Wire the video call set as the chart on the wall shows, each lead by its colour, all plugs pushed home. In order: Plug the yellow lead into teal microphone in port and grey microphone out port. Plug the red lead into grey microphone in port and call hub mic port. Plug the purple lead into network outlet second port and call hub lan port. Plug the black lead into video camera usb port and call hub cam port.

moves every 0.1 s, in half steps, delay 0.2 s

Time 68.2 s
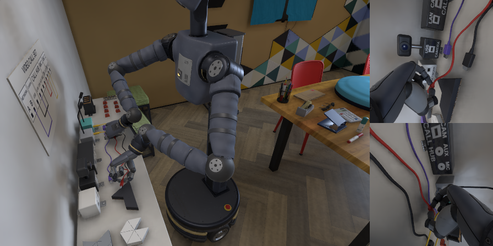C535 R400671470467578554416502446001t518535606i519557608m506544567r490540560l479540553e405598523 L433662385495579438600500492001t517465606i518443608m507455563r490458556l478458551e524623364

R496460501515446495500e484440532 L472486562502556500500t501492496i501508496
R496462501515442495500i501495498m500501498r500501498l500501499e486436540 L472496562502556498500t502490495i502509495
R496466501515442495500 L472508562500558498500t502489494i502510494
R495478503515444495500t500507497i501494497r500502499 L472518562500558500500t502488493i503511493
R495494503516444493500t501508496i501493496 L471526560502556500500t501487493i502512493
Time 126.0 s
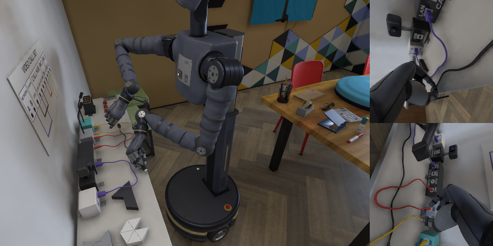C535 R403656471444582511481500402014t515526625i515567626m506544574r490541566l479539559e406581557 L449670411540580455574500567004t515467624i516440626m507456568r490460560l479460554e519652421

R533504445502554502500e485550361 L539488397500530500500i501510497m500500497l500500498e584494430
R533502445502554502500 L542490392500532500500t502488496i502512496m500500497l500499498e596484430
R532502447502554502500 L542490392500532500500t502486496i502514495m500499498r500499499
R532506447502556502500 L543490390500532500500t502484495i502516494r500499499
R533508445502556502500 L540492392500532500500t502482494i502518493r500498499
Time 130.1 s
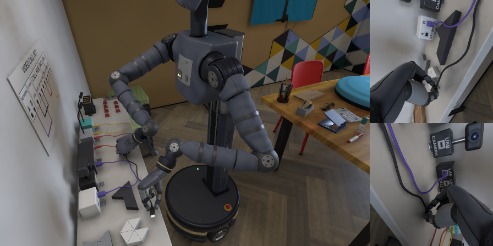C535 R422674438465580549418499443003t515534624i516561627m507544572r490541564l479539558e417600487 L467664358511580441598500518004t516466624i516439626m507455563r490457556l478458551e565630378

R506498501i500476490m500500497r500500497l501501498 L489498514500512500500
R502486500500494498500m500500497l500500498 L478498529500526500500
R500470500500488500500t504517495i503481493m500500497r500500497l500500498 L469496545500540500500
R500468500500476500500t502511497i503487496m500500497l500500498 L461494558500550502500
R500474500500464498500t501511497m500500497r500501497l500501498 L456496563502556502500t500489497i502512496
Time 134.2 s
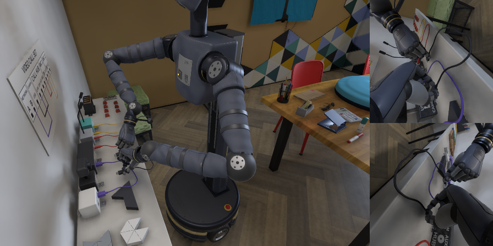C535 R419672437444580478535499407004t511533625i517559627m506544563r490543557l478541552e401587525 L432666403443579480536502407004t516466624i515439626m507455563r490457556l478458551e538615358

R500504500
Rt502513496
Rt502516495i502485494
R500502500t502518494i502483493
Rt503516495i502484494
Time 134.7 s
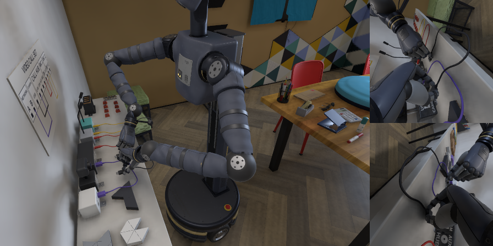C535 R419674437444580478536499407004t511533624i516559627m507545563r490543556l478542551e402588525 L432666403443579480536502407004t516466624i515439626m507455563r490457556l478458551e538615358

Rt502506499i501493499 Lt499490497i502512496
Rt501499500i500501500
Rt501498500i500502500
Rt501497500i500504500
Rt501497500i500505500
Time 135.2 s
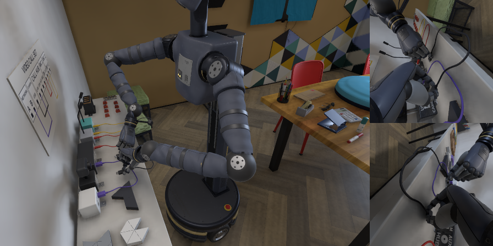C535 R420674437444580478535499407006t510531625i516560626m507545563r490543556l478542551e402588525 L432666403443579480536502407004t515467624i515440626m507455563r490457556l478458551e538615358

Rt502493500i499511500m500498503r500499502l501498502
Rt503495500i499511499m500499504r500497504l501498503
Rt503498500m500499508r500498506l501498506
Rt502501500i499502499m500499507r500499504
Rt502502500i500498500m500500506l500499503
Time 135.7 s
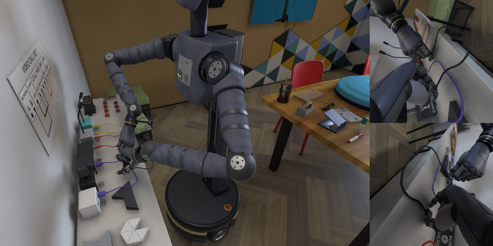C535 R419674437444580478535499407017t513524625i515570625m507544566r490541559l479540553e402588525 L432666403443579480536502407004t515467624i515440626m507455563r490457556l478458551e538615358

Ri500496501m500500502r500500502l500500502
Rm500500502l500500502
Ri500498500m500500502r500500502
Rr500500502 Lt502489497
Rl500500501
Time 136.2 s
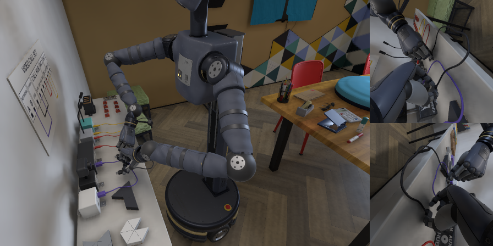C535 R419674437444580478535499407014t514526625i515568626m507543573r490540564l479539559e402588525 L432666403443579480536502407004t515467624i515440626m507455563r490457556l478458551e538615358

R500500502500494500500
R497500504500486500500e500502520
R493500505500482502500
R493502505500480502500
R498504502502486500500
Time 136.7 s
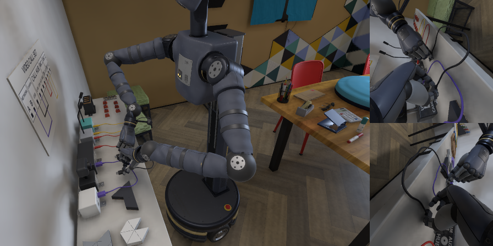C535 R419674437446580475542499409014t515526625i515568626m507543574r490540566l478539560e402588528 L432666403443579480536502407004t515467624i515440626m507455563r490457556l478458551e538615358

R500504500
R500504500
hold
hold
R498506500t501506500i501495500
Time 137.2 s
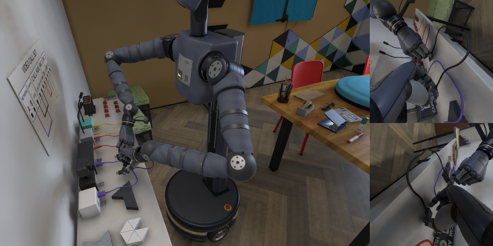C535 R419674437447580471549500413014t514526625i515567625m507543574r490540566l478539560e401586529 L432666403443579480536502407004t515467624i515440626m507455563r490457556l478458551e538615358

hold
R496506499t501506500
Rt501506500i501494500
Rt501506500i501494500
Rt501506500i501493500
Rt500502499i500495499
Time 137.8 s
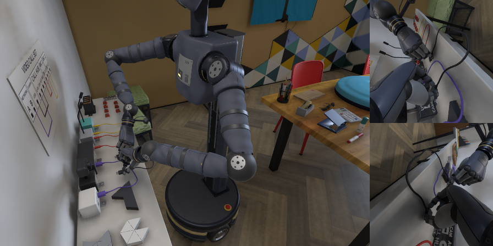C535 R419674437448580470549500413005t515533625i515564626m507543574r490540566l478539560e401587529 L432666403443579480536502407004t515467624i515440626m507455563r490457556l478458551e538615358

Rt501508497i502489497m500500499l501500499
Rt502516494i503482493m500500497r500500497l501500497
Rt502521492i504477491
Rm500500497
R497502504m500500497r500500497l501500497
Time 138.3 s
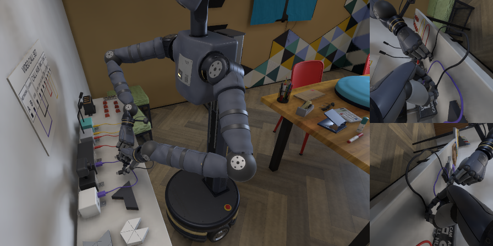C535 R419674437448580470549500413002t515536624i515562626m507543572r490540563l479539557e401587529 L432666403443579480536502407004t515467624i515440626m507455563r490457556l478458551e538615358

R497496504m500500497
R500484500500504500500m500500497r500500497
R503474494500506500500t502513496i503484495m500500497r499500497l500500498
R506470489498510500500t501508498i502489497m500500497l500500498
R507470485498514502500m500500497r500501497
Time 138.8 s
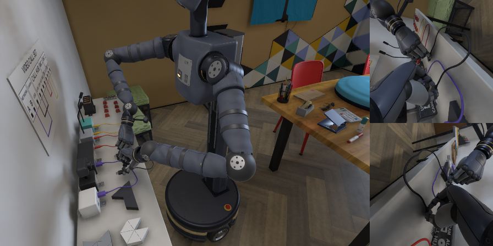C535 R418671437447580472547500412002t515536624i515562626m507544568r490540560l479539554e401584528 L432666403443579480536502407004t515467624i515440626m507455563r490457556l478458551e538615358

R506478487500512502500t501509497m500500497r500501498l500501498
R504486491500510500500t501510497
R503492494m500501498r499501499
hold
Rt502510497r500502499l500501500
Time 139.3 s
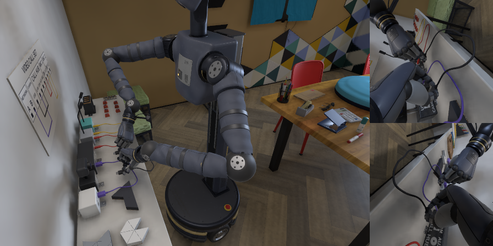C535 R420666434444580476538499408003t515534625i516562626m507544563r490541557l479540551e401583525 L432666403443579480536502407004t515467624i515440626m507455563r490457556l478458551e538615358

hold
R498502500 L498500500
R489502496 L491500496
R477500492 L479502492500500498500
R462502485498502500500 L462504483501502496500
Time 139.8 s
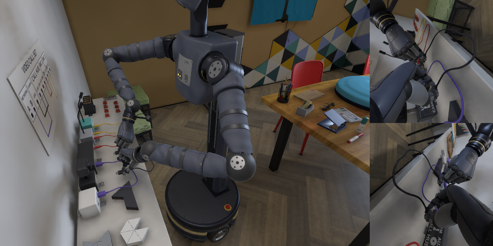C535 R419666434444580476539499408004t515534625i516562626m507545563r490543556l478541551e401583525 L431666403443579480536502407004t515467624i515440626m507455563r490457556l478458551e537615358

R449504480 L449504478503504494500
R447504478e499492492 L447502478
R453500479e499486486 L453500481501502496500
R464500485500502500500 L464500485
R476500489 L474500489500500500500
